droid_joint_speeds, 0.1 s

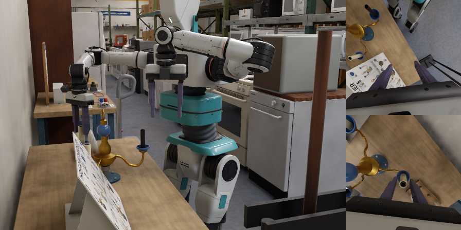R joints 97 49 -102 103 -87 82 39, 459 -237 180, 0 0 -100, 26 -97 0, 45. L joints 112 60 -91 117 -72 101 -77, 380 260 328, 0 0 -100, -71 71 0, 78. Torso joints 395. Base. Camera 1129 1210 597, -62 -76 -22, -77 63 0

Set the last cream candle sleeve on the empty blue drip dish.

[0.25, 0.11, 0.17, 0.00, 0.24, 0.33, -0.11, 0.62, 0.00, -0.01, 0.00, -0.01, 0.00, 0.00, 0.00, 0.39, 0.000, 0.000, 0.000, 0.00]
